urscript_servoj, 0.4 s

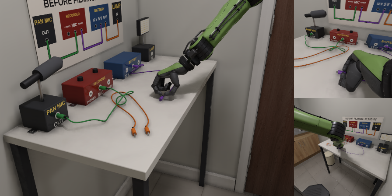R joints -41 68 99 -25 123, 369 -492 12, 36 28 -89, 60 -80 0, 0, tips 17 35 106, 18 57 108, 6 43 73, -10 40 66. Torso joints 787. Base. Camera 804 314 419, -38 -83 -41, -91 42 -2
servoj([-0.7194, 1.1815, 1.7249, -0.4378, 2.1469])
rq_move(255)
set_thumb([0.017, 0.035, 0.106])
set_index([0.018, 0.057, 0.108])
set_middle([0.006, 0.043, 0.073])
set_ring([-0.010, 0.040, 0.066])
set_torso([0.787])
set_base([0.000, 0.000, 0.0000])

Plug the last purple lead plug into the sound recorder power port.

servoj([-0.6836, 1.1215, 1.6645, -0.3393, 2.0823])
set_thumb([0.017, 0.036, 0.106])
set_index([0.018, 0.056, 0.107])
set_middle([0.006, 0.044, 0.072])
set_ring([-0.010, 0.040, 0.064])
